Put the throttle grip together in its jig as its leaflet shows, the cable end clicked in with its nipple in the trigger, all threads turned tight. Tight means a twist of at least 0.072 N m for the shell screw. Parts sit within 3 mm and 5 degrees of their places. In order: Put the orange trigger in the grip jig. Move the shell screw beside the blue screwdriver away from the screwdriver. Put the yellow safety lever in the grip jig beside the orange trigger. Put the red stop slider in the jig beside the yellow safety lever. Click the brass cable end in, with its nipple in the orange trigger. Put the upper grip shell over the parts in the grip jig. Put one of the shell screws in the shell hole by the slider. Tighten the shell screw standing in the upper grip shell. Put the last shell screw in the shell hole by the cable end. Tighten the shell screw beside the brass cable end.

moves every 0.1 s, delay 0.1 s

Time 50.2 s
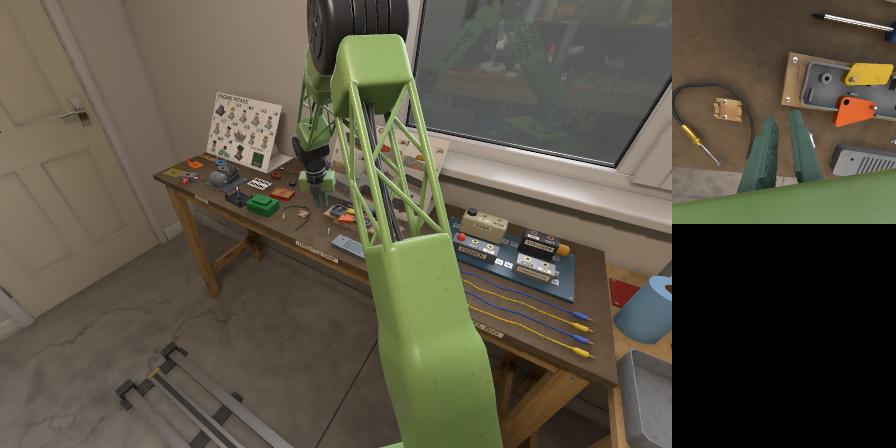C537 R481650468512598514599489491015e499509380 E488538

R441515505503484495500
R448513504503486496500
R461509503503490497500
R477506503502494499500
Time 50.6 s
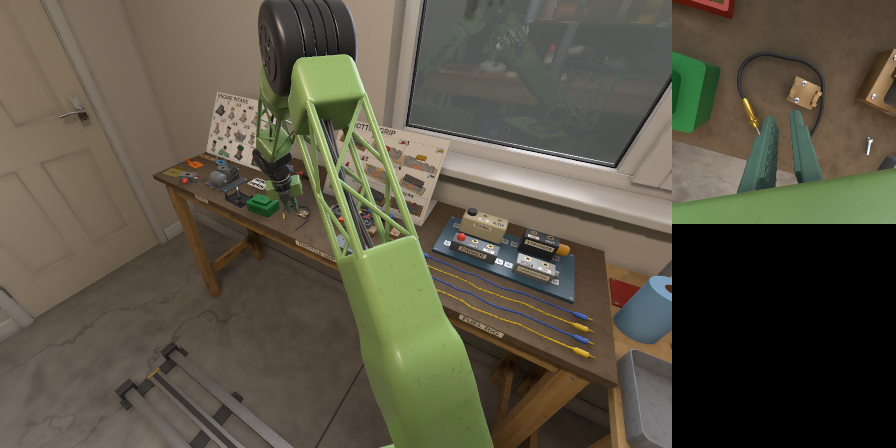C537 R457656470515597521597482513015e484516381 E488538

R489503502501497500500
R497501501500499500500
hold
hold
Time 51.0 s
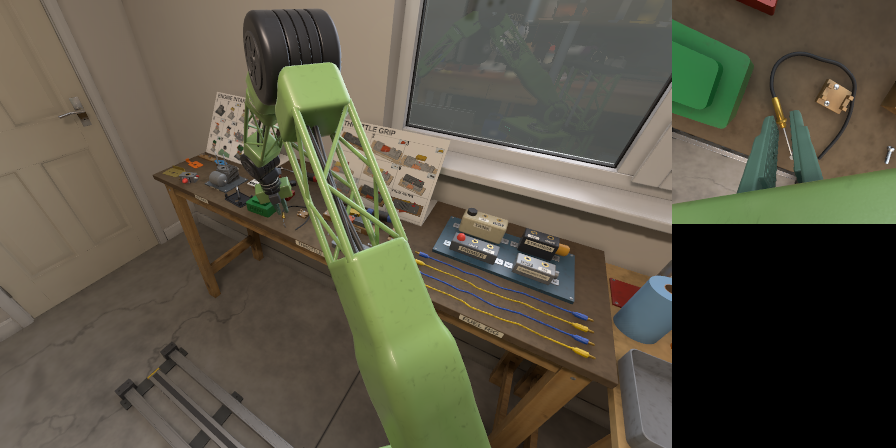C537 R452657471515596523597481516015e482517381 E488538

R500501503500499500500
R499503507499499500500
R498509510499498500500
R498513510499498499500
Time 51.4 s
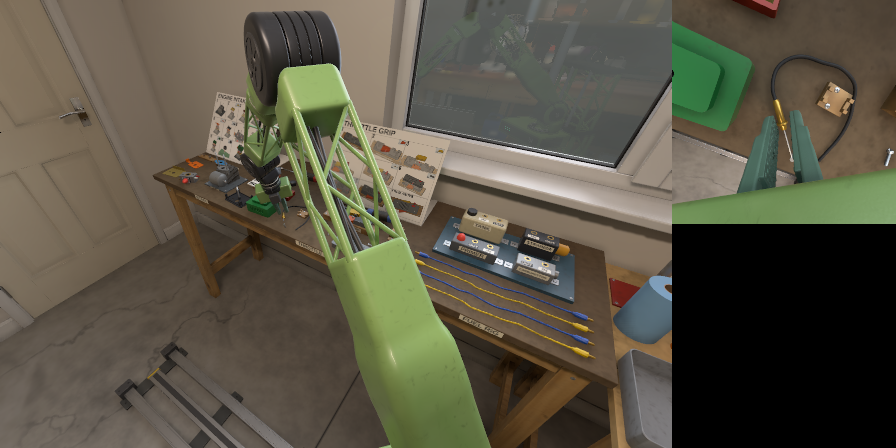C537 R452657472515596522597481517015e482518382 E488538

R499514506
R499512503
R500506501
R500502500500500501485
